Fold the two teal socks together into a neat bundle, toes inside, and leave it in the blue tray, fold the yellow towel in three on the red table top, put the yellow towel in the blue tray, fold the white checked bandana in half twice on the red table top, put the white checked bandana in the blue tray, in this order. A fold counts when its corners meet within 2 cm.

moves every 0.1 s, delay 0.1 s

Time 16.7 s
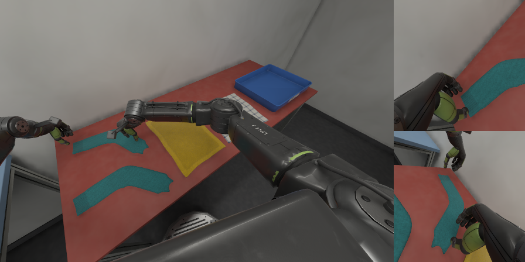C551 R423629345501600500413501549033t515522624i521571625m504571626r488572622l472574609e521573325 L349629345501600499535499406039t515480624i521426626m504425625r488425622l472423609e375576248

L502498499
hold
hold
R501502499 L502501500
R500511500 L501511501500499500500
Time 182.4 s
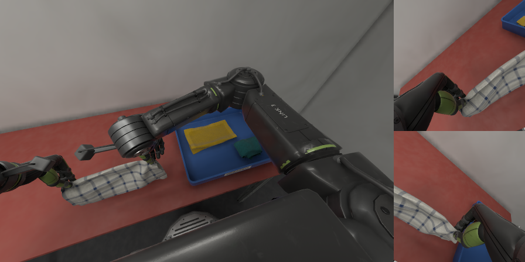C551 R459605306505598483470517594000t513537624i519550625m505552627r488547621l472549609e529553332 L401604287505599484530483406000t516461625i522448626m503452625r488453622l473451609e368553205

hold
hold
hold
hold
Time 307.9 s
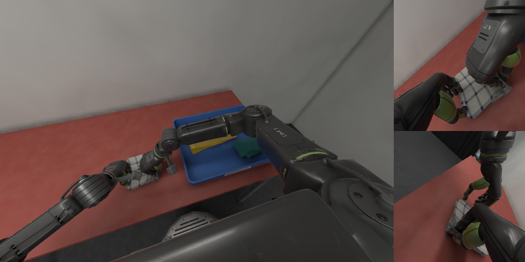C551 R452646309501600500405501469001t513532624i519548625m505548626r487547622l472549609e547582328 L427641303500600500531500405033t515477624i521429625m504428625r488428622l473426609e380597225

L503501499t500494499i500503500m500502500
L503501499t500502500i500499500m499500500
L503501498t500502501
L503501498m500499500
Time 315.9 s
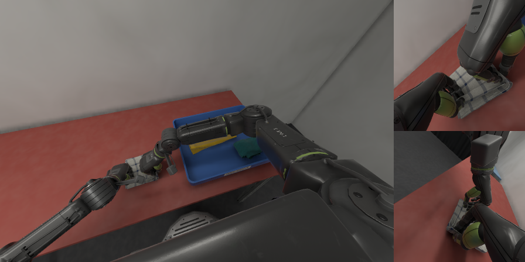C551 R452646309501600500405501469001t513532624i519548625m505548626r487547622l472549609e547582329 L426649305500600502531502405000t517458621i521444624m504443623r488443621l473441609e381600223

L499504501t500491497i500506498m500503500r500502500l500502500
L499504500i500506498r500502500l500502500
Lt500490497
Lt500490496i499507498
L500503499m500502499r500501500l500501500
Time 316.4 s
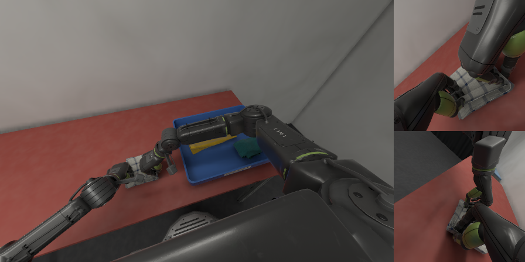C551 R452646309501600500405501469001t514532624i519548625m505548626r487547622l472549609e547582329 L426648306500600502531502405000t517458621i520444624m504445623r488446622l472444609e381600223

Lt500489496
Ll500501500
Lm500502500r500501500
Li500508498l500501500
L499502499499500501500m500503499
L500500500498500501500t501488496i500509497r500501500l500501500
L500498501l500501500
L500496500499500500500m501503499r500501500
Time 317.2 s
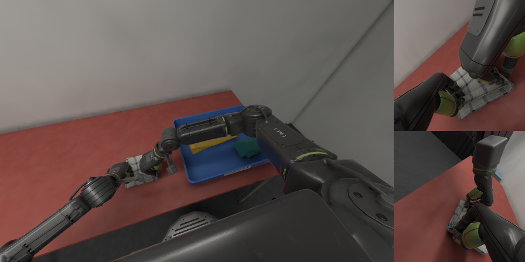C551 R452646309501600500405501469001t514532624i519548625m505548626r487547622l472549609e547582328 L426648306499600501531501405000t517457622i521444625m504446624r488448622l472446609e382600224

L501496500499500500500t500487495i499510496r500501500l500501500
hold
Lm500503499r500501500
hold
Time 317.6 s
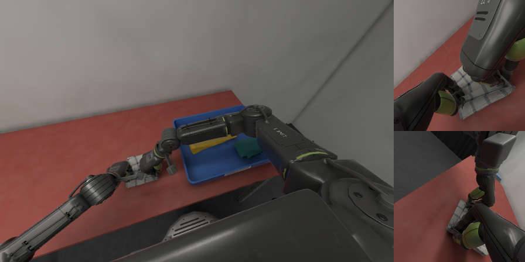C551 R452646309501600500405501470001t514533624i519549625m505548626r487547622l472549609e547582328 L426647306499600500531500405000t517457622i521443625m504447624r488449622l472447609e382599225

hold
L501498499t500491496i500508497m500500499r499497501l500498501
L502498498t499508501i500494501m500488502r499490501l496487502
L502498497t498526503i500479501m500478502r499472501l499475501
L502498497t498532502i500474500m500475501r500470500l501473499
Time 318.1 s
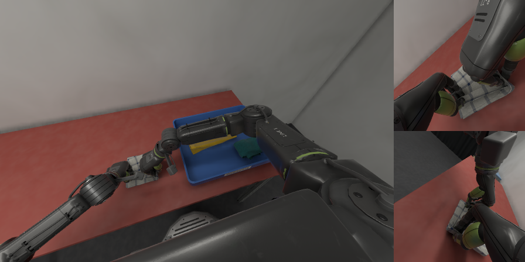C551 R452646309501600500405501469001t514532624i519548625m505548626r487547622l472549609e547582328 L426647305499600500531500405013t516465623i521437626m504436626r487437623l469434611e382599224

L502498498m500481500r501479499
L502498498l502490498
L502498497
L502498497
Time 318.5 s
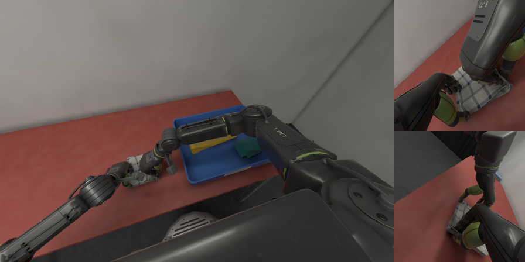C551 R452646309501600500405501469001t514532624i519548625m505548626r487547622l472549609e547582328 L427646305499600500531500405057t514489624i521417625m504417626r488417622l472415609e382599224

L503498498
L503498498
L502498498
L502498497
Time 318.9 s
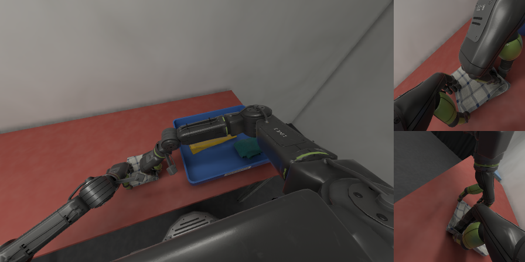C551 R452646309501600500405501469001t514532624i519548625m505548626r487547622l472549609e547582328 L427646304499600500531500405057t514489624i521417625m504417626r488417622l472414609e382599224

L502497497
hold
L502498498
L503498498
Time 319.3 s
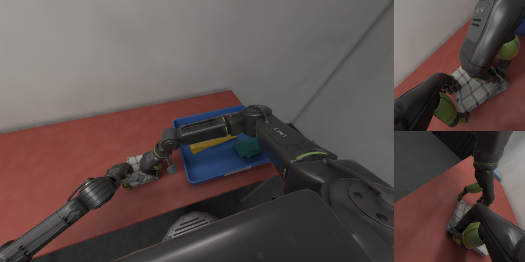C551 R452646309501600500405501469001t514532624i519548625m505548626r487547622l472549609e547582328 L428645303499600500531500405057t514489624i521417625m504417626r488417622l472414609e382599224

L503498498
L503497497
L503493496
L503490496
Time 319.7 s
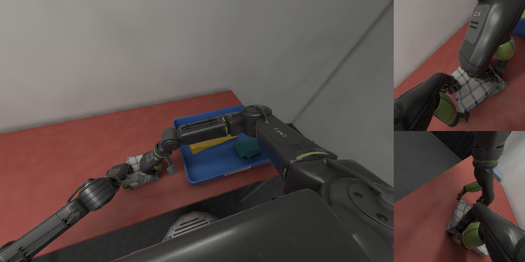C551 R452646309501600500405501469001t514532624i519548625m505548626r487547622l472549609e547582328 L428644302499600500531500405057t514489624i521417625m504417626r488417622l472414609e382599223

L503493498
L502497499
hold
hold
L502504501501500500500
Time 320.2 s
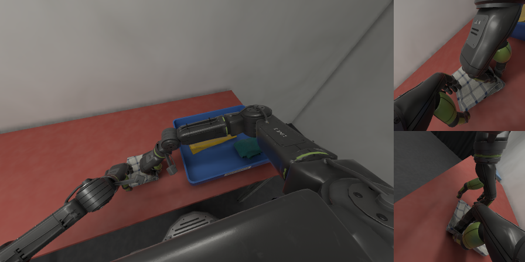C551 R452646309501600500405501469001t514532624i519548625m505548626r487547622l472549609e547582328 L429643302499600500531500405057t514489624i521417625m504417626r488417622l472414609e381599224

L502510502502500500500
L502511502502500500500
L502508502502500500500
L502505500
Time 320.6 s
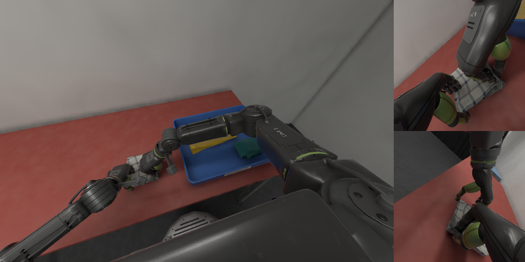C551 R452646309501600500405501469001t514532624i519548625m505548626r487547622l472549609e547582328 L429647303500600502531502405057t514489624i521417625m504417626r488417622l472414609e383601223

hold
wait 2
L501499500
L501501500
L501502500
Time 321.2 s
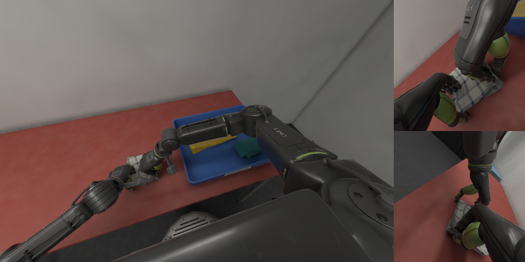C551 R452646309501600500405501469001t514532624i519548625m505548626r487547622l472549609e547582328 L430648303500600503531503405057t514489624i521417625m504417626r488417622l472414609e383601222

L501503499
L501503499
L501503499
Lm500499500
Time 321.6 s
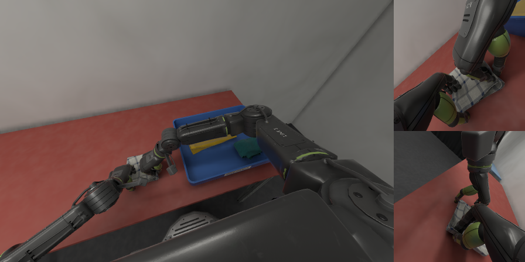C551 R452646309501600500405501469001t514532624i519548625m505548626r487547622l472549609e547582328 L429648303499600503531503405057t514490624i521417625m504417625r488417622l472414609e383601222

Lt501500500
Lt501500501m499498501
hold
L501503499500500500500
Lm500498501
Lt502500500
L501503498
L501503498499500500500m500497501
hold
L501502499t502501500
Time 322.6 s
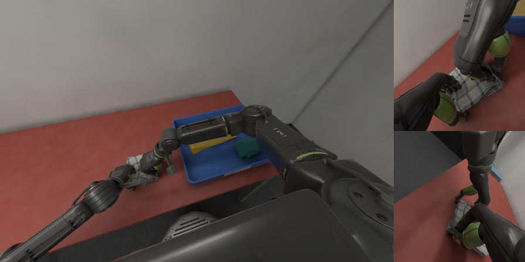C551 R452646309501600500405501469001t514532624i519548625m505548626r487547622l472549609e547582328 L429648303499600503531503405058t516490625i521417625m504417625r488417622l472414609e383601223

Lm500497501
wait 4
L501503499
Lt500500499
Lt500499500
Lm501497501
Lt499500500
Lt499500500
Lm500497501
L500503498
L499503498
L497503497
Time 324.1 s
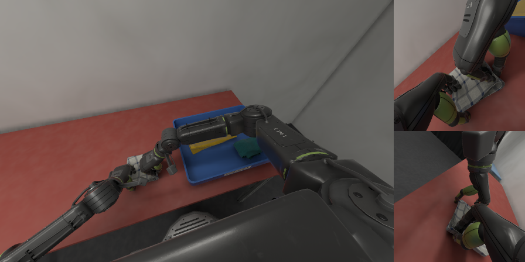C551 R452646309501600500405501469001t514532624i519548625m505548626r487547622l472549609e547582328 L429648303500600503531503405058t516490624i521417625m505417625r488417622l472414609e383601222

L496503497t498500500
L496503497m499497501
hold
hold
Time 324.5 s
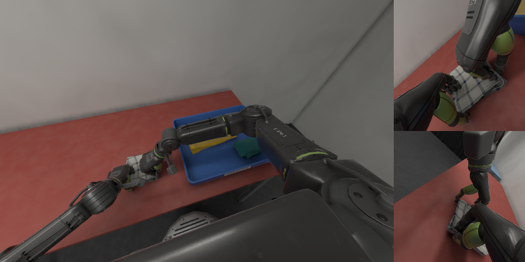C551 R452646309501600500405501469001t514532624i519548625m505548626r487547622l472549609e547582328 L428648303500600503530503405059t515490624i521417625m505416625r488417622l472414609e382600221

hold
L500503499t500488500i500512500m499511500r500512500l500512500
L499503500m499512500
L499503500t501488500i500510500m500512500r500507500l500510500
L499503500t500497500m500505500r500504499
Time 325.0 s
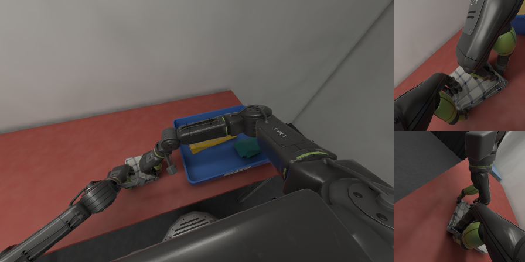C551 R452646309501600500405501469001t514532624i519548625m505548626r487547622l472549609e547582328 L428648304500600503530503405039t515481624i521428625m504426625r488427622l472426609e382600222

L500503501t500497500i500502500m500503500
L500503501t500501500i500499500m500499500r500504500l500503500
L500503501t501492499i500503500m500501500r500505500l500505500
L500503501t501483497i500507499m500503500
